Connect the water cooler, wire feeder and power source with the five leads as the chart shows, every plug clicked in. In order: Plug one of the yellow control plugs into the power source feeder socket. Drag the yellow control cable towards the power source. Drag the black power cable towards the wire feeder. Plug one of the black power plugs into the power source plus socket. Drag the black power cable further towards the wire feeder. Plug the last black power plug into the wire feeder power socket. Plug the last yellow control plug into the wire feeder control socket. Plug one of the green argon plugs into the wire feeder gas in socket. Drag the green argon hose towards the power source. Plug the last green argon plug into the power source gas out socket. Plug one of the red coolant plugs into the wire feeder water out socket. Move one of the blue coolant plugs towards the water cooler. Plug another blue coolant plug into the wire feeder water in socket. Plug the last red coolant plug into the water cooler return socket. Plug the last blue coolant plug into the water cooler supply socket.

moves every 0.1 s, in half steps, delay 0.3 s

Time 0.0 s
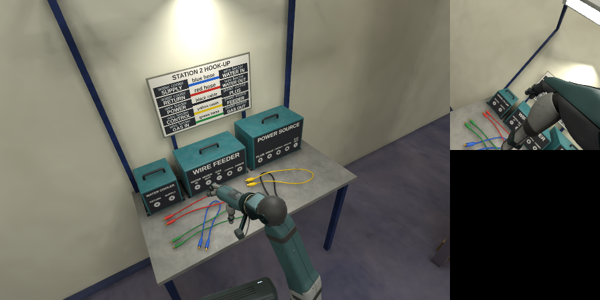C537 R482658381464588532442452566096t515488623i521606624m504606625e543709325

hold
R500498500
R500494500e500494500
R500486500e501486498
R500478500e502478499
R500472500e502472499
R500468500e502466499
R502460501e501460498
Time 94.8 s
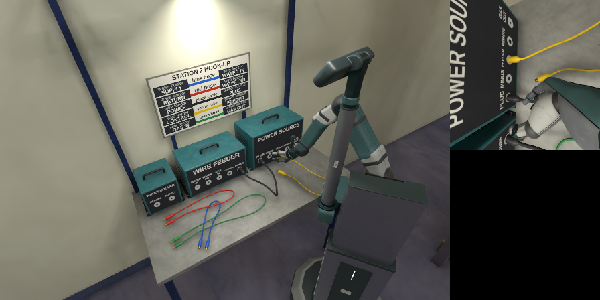C537 R557737543414524545540587530028t515516625i515574625m506543574e615623475

R614490535516508487500t501509498i501491498m500501500
R613494532514510486500t500501500i499503500m500500501
R614496530513510484500i500503501
R617498530514510483500
R618500525514510483500
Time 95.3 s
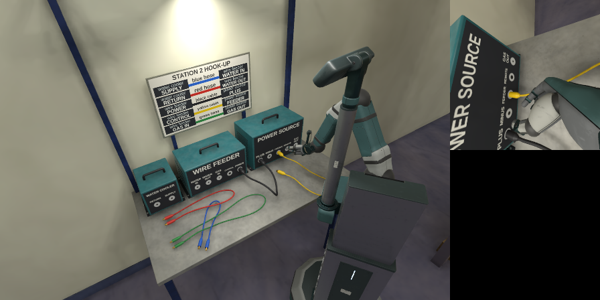C537 R585734552420527554552577538015t515525623i516567624m506543574e627620477

R617502523512510482500
R619502519511510481500
R619502516510510478500
R620502515510512478500
R619502512510512478500
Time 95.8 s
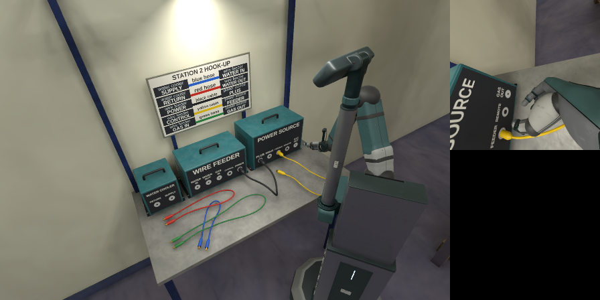C537 R614734559430532563566563541020t515522624i516572626m506543574e637619480

R619502509507512478500
R618502507506512477500
R619502505505512474500
R620504500505512474500
R619508498502512475500
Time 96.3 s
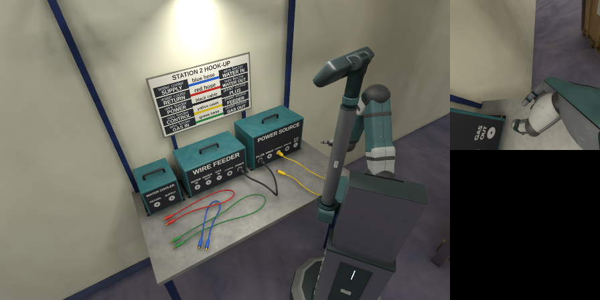C537 R643735562443540572580545539020t515522624i516572626m506543574e648620482

R619512495499512476500
R620514493499512476500
R619518490499512476500
R617522487499512476500
R616524484497512476500
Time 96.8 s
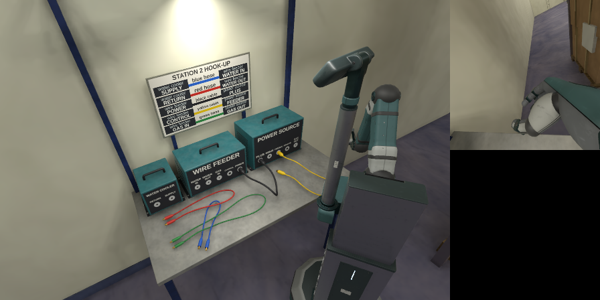C537 R673737562460549577592526531020t515522624i516572626m506543574e660623484

R615524483495510475500
R613526482495510475500
R613528479494510477500
R614528480493510478500
R606526482493510478500
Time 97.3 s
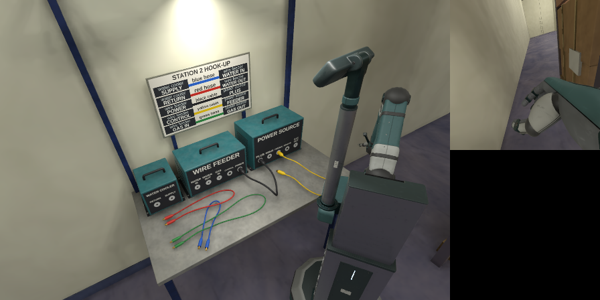C537 R702743559479558579597506522020t515522624i516572626m506543574e674629487

R569516486
R529506493
hold
hold
hold
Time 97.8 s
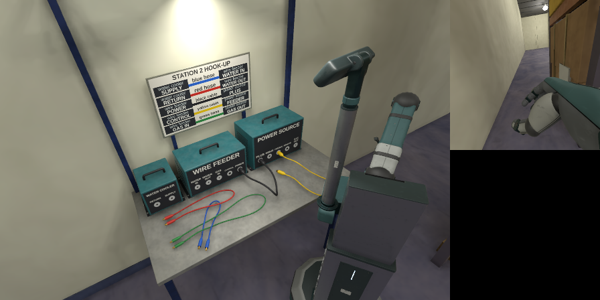C537 R722748556492563577598493516020t515522624i516572626m506543574e684635488

hold
B498500497
B491500489
B481500479
B471501472
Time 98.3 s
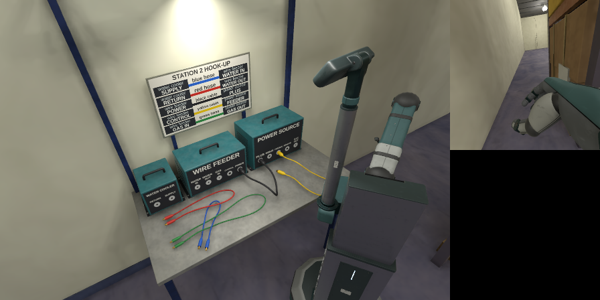C537 R723748555492563577599493516020t515522624i516572626m506543574e684635488

B461501466
R499498497 B452501457
B444501448
R500498496500500500500 B439502438
R501500498 B434503431
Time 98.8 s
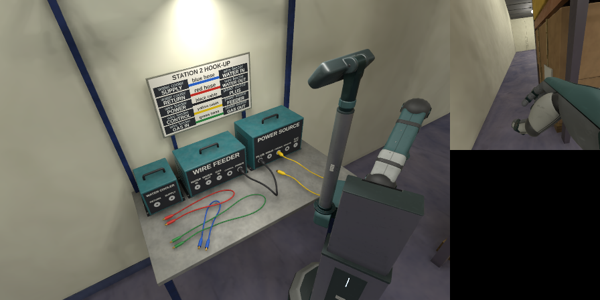C537 R732749528503564577600493502020t515522624i516572626m506543574e684635466

B431503426
B429503424
R499498498 B430503422
B432504422
B435503425
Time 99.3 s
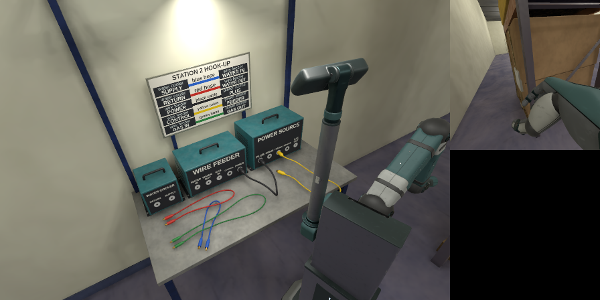C537 R737749472523564574597493476020t515522624i516572626m506543574e674635425

B439503431
B445502437
B453502444
R502502502 B462501455
B471501466
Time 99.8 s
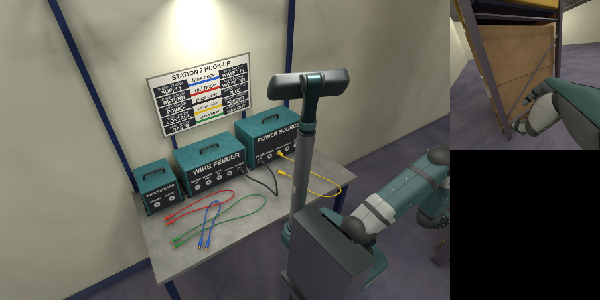C537 R727748417541563565587493452020t515522624i516572626m506543574e655635388

R503502504 B481500478
R500500502 B492500489
B499500500
R502502502 B502500508
B504500516
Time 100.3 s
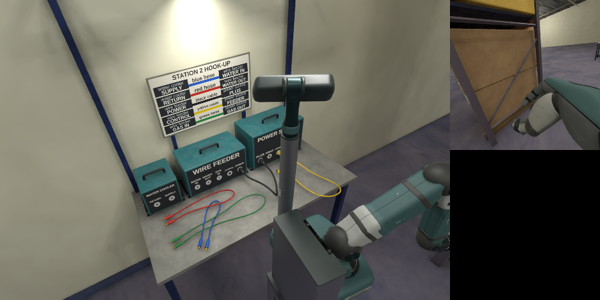C537 R719748397548563561582493443020t515522624i516572626m506543574e645635375

B505500523
R500500502 B506500531
B507500539
B508500546
R500500502 B509500552
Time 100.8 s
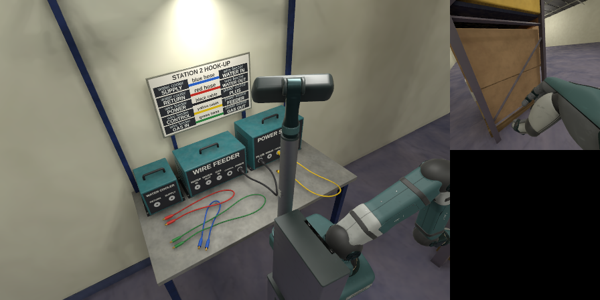C537 R719749408543564564586493449020t515522624i516572626m506543574e645635381

B511501558
B512501564
R500500502 B513501568
B513501572
B514501577
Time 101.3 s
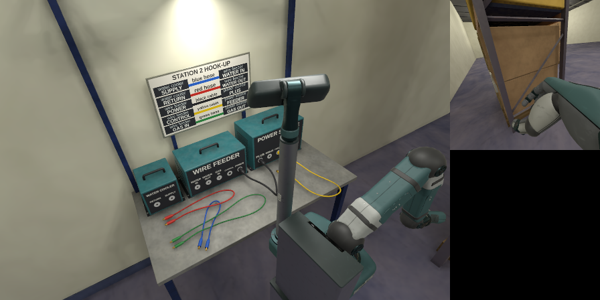C537 R711748438530563571594493467020t515522624i516572626m506543574e644635398

R500500500498500500500 B514501581
B515501584
B515501586
R497500501 B516501587
B516502588
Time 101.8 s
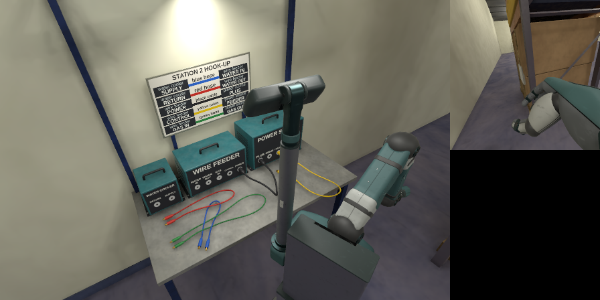C537 R690748478509564576600493494020t515522624i516572626m506543574e637635421

B516502588
B516502587
R500500500501500498500 B515502585
R500500500 B515502584
B515502581
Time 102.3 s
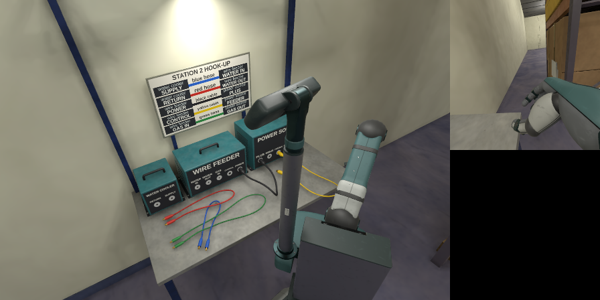C537 R653749515484564575596493526020t515522624i516572626m506543574e622635443

B514501578
B513501574
B512501571
R500498500 B512501566
B511501561
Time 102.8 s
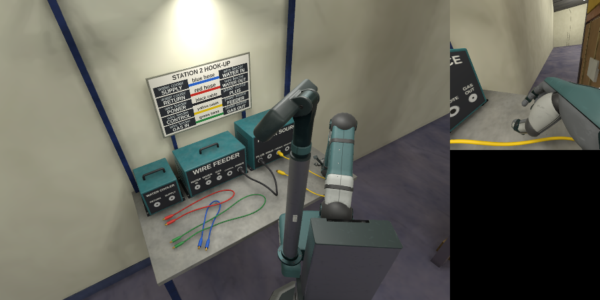C537 R612749536463564568585492553020t515522624i516572626m506543574e602636459

B510501555
R502500499 B508501549
B507501542
B506501535
B505501528
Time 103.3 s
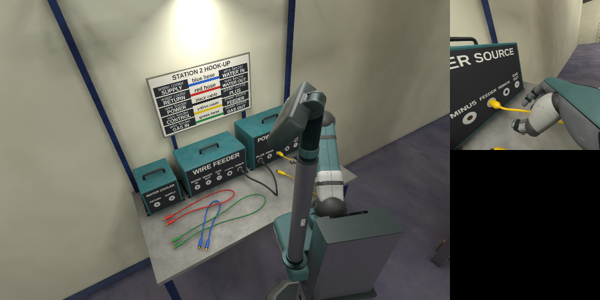C537 R579748544450564559571492570020t515522624i516572626m506543574e586636466

B504501520
R502500499 B502501513
hold
hold
hold
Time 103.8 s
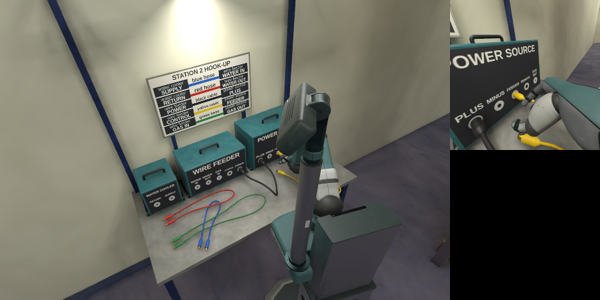C537 R564749545445564554565492576020t515522624i516572626m506543574e578636468

hold
B500500500 E498500
E482500
E453500
E418500
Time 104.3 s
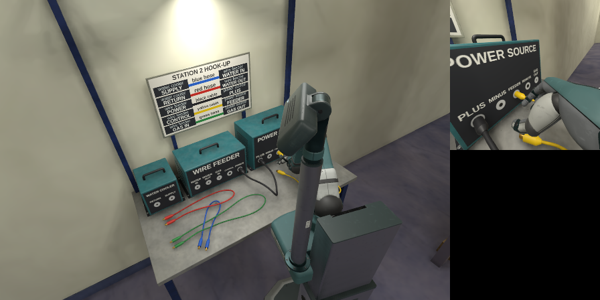C537 R564749545445564554565492576020t515522624i516572626m506543574e578636468

E389500
E372500
E373500
E392500
E425500
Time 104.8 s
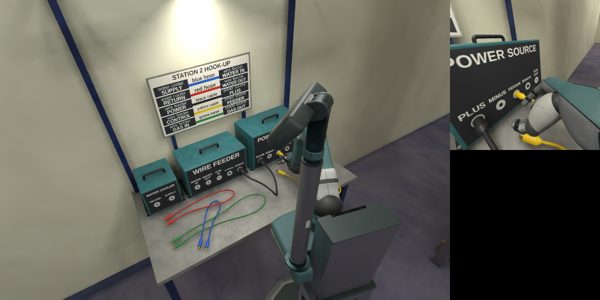C537 R564749545445564554565492576020t515522624i516572626m506543574e578636468

hold
hold
hold
hold
hold
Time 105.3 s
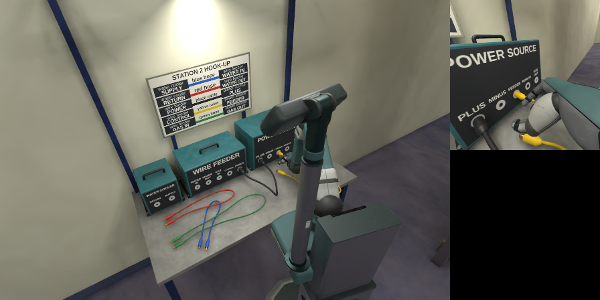C537 R564749545445564554565492576020t515522624i516572626m506543574e578636468

hold
R503504499500500500500
R518522491500504500500
R533540483500506500500
R541552481498508499500
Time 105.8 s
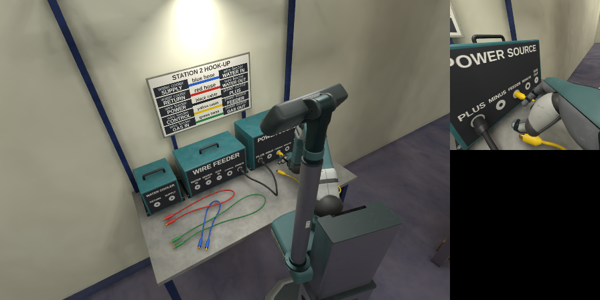C537 R564749545445564554565492576020t515522624i516572626m506543574e578636468

R543554482498510499500
R542554479499510502500
R540548480500510500500
R527530487
hold
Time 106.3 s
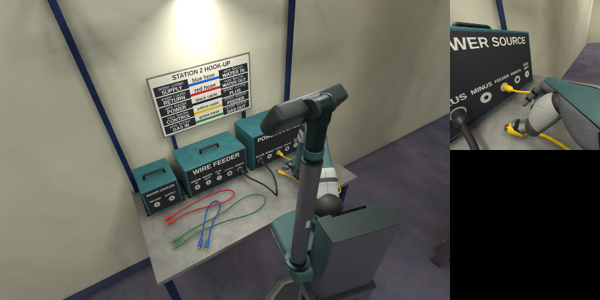C537 R574761540449564557570493571020t515522624i516572626m506543574e583645476

R503502499
hold
R498502504
R482516518500496500500
R464532531500492500500
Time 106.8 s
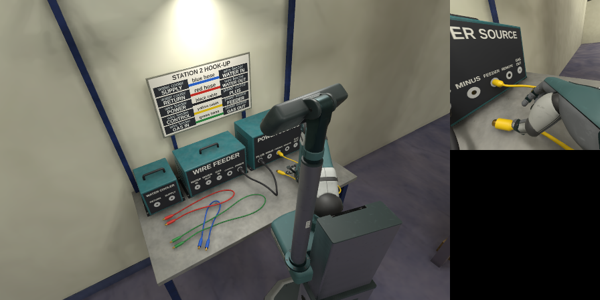C537 R578765539450564558572493569020t515522624i516572626m506543574e584648478

R462542530500492500500
R472542524500494500500
R485538512
R495534504
R500522500
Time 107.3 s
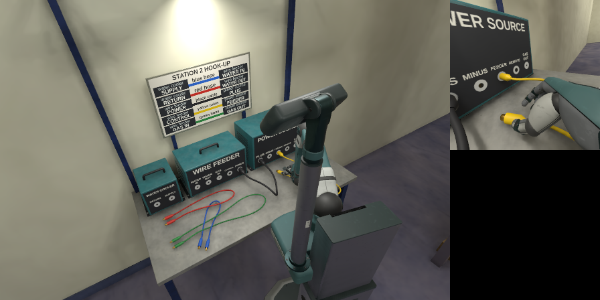C537 R571773544447564556568493573020t515522624i516572626m506543574e581656482

hold
hold
hold
Rt499504501i499494500
hold
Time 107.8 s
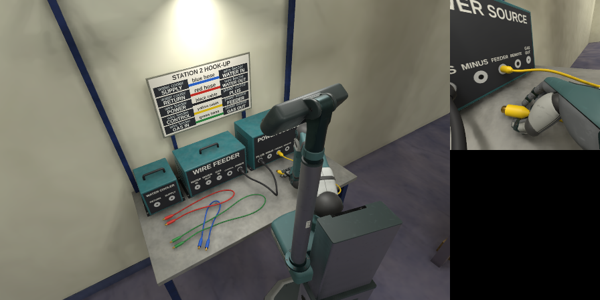C537 R570777545447564556568493573020t516522624i516572626m506543574e580661484

Rt499504500i500494499
Rt499506500i501493500
Rt499506500
Rt499505500i500495500
Rt499507498i500493498
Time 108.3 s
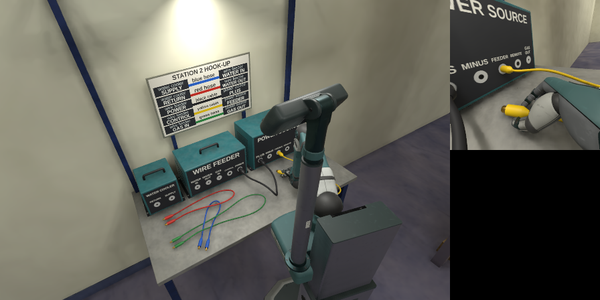C537 R570777545447564555568493573013t516527625i515565625m506543574e580661484

Rt501520493i503480492m500500497
Rt502526490i505474489
Rt501518494i503482494m500500497
R500500500t500516495i502485495m500500497
Ri503485495m500500497
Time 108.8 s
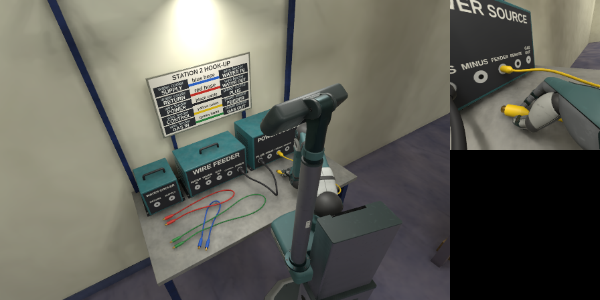C537 R570778545447564555568493573008t516529625i515562625m506543572e580661484

R500488500m500500497
R501470498
R505446496m500500497
R509428491500502500500
R512416490t502516495m500500497
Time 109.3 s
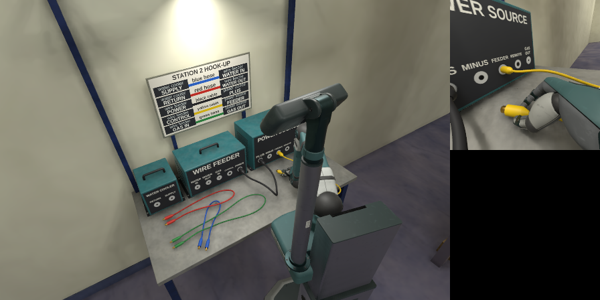C537 R570775545447564556568493573009t516529624i516562626m506543568e580658483

R512414490500502500500
R508434493500502500500t502518494i502483493m500501497
R505466496
Rt502516495i502485494
Ri502485495m500501499
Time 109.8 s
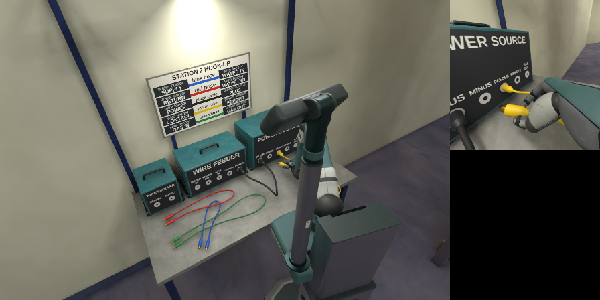C537 R573756543448564557569492572009t516529624i516562625m506544564e582641473

hold
R481494497496500507500
R449484490491502522500
R422478481486502531500
R411474477483502534500
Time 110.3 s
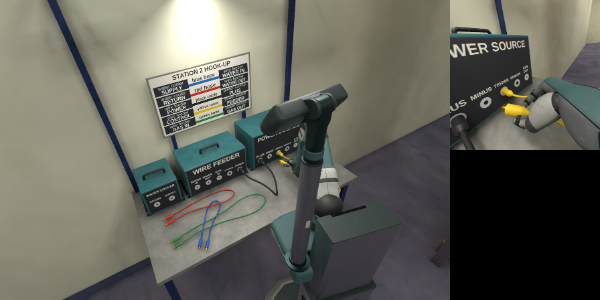C537 R572754542447564556569495572009t516530624i515562625m506545562e581639471

R408474473481502533500t501517494i503482494
R408474473482502531500t502521493i504479492
R407478471481502528500t502524491i504476490
R404482469479502528500t503527489i505473488
R402488468477502527500t504531487i506470486
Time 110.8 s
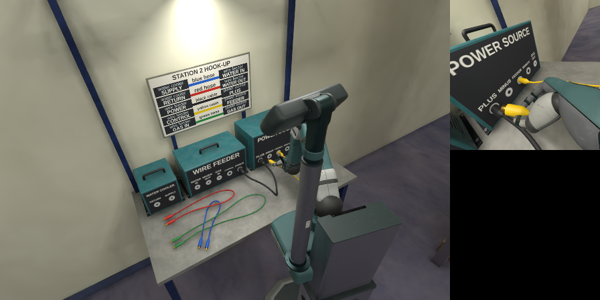C537 R550748536431554549568525569009t516530624i516563625m506545562e572631463

R402496468476502526500t504533485i507467483
R404504469477504524500
R404514469476504521500
R405524467477504519500
R406532468476504517500
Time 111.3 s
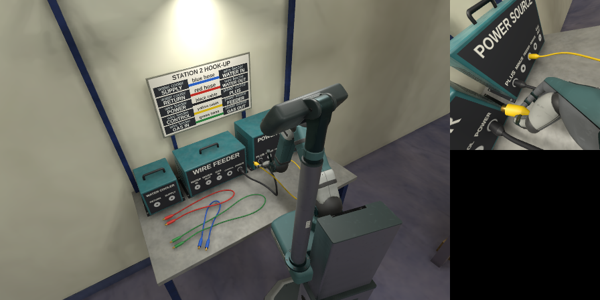C537 R525745528421545541561553559008t516531624i515562625m506545562e562627456

R410536470476506517500
R413540473477508515500
R423540483478510513500
R436540499478514511500
R452536516479518510500
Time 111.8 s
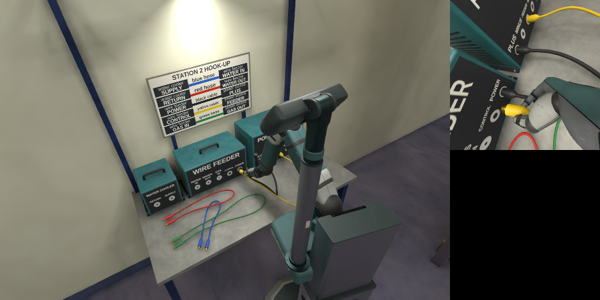C537 R502753520416541536554573542008t516531624i515563625m506545562e549632456

R466534527483518507500
R482524527487514504500
R493512514
Rt503530488i506469486
R502498501t502523492i504475490m500500499
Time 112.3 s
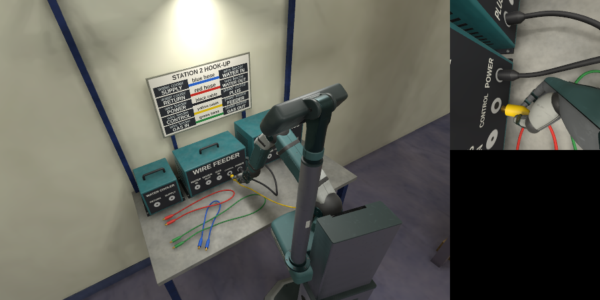C537 R490763524418541541552583522008t516531624i515563625m506545562e542641460

Rt502515495i503483494
Rt502514496i498483494
Rt503515496i491487495
Ri499484494m500500501
hold
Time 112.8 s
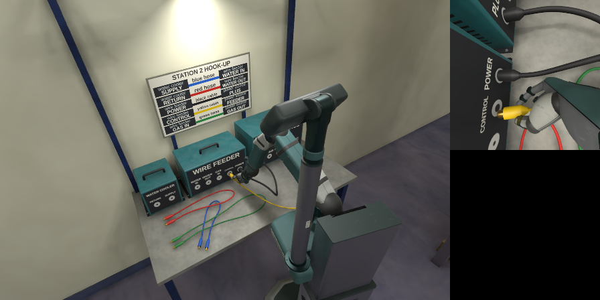C537 R490763524419541542552583521009t513530624i520562625m506545562e541641460

hold
hold
R499496506492510503500
R499494511485516503500
R498494508488514501500t504518495i501482494
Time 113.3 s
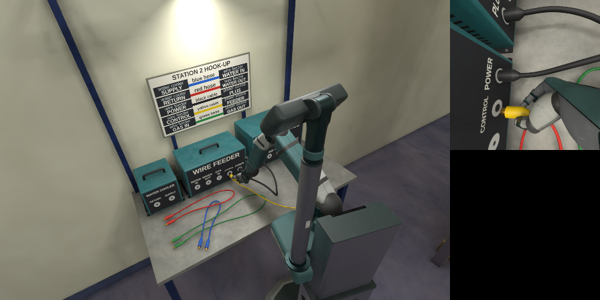C537 R490763524419541542552583521009t513529624i517562625m506545563e541641460

R501498503t504516495i501484494
hold
R500500500500500500500
R500500500
hold
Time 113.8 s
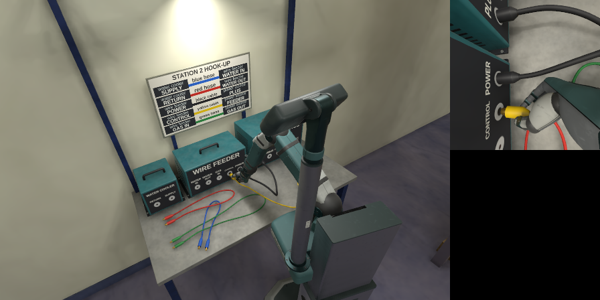C537 R490762526422543545552585510009t513529624i515562625m506545563e542641460

hold
R498500504
R495500504
R495500506
R495500509
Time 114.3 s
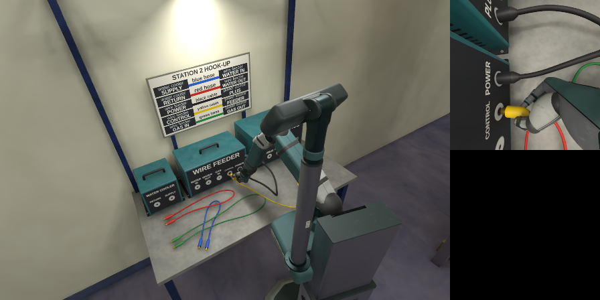C537 R490762526422543545552585510009t513529624i515562625m506545563e542641460

R496498512
R496498512
hold
Rt503520494i503480493
Rt504523492i504477491
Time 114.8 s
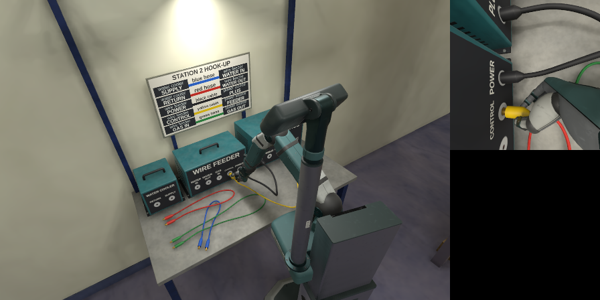C537 R489762528422543545553584510009t513529624i515562625m506545563e541642460

Rt505526490i505474489
R497500505t506531487i506469485
R497498510503498499500t507533486i507466483
R495498513t507533486
R491496518
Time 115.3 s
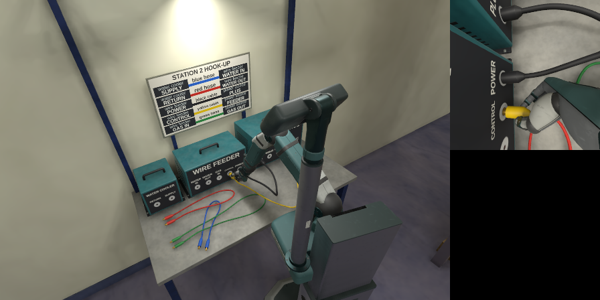C537 R489762528422543545553584510008t512531624i515562625m506545563e541642460

R486494518500500500500
R486492520
R485494521
R485494521
R487494516
